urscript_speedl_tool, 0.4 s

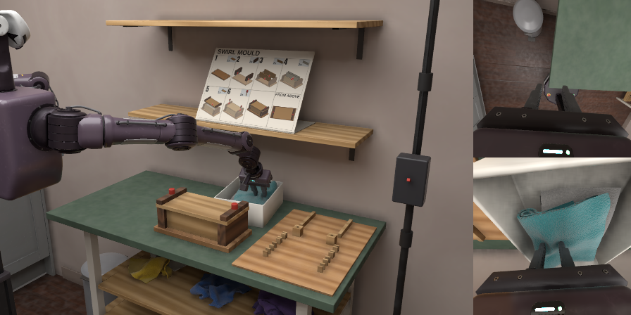R 88 646 1594, 21 84 49, -93 2 38, 26. L -714 518 1701, 12 99 -6, 87 -14 -47, 39. Base. Camera 1588, 0 30 95, 100 0 0

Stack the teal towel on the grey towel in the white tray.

speedl(in_tool([0.000, 0.008, 0.000, -0.01, 0.00, -0.02]), a=5) # right
rq_move(212) # right
speedl(in_tool([0.000, 0.000, 0.000, 0.00, 0.00, 0.00]), a=5) # left
rq_move(164) # left
set_base([0.000, 0.000, 0.000])
